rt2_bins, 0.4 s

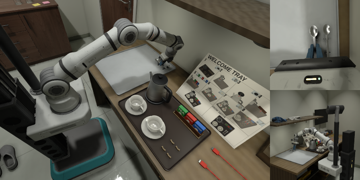R 755 118 36, -6 33 -94, 98 18 0, 8. Base. Camera 200 -547 682, 30 58 -76, 91 -40 6

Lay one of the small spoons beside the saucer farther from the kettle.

0 110 71 168 128 128 102 255 128 128 128
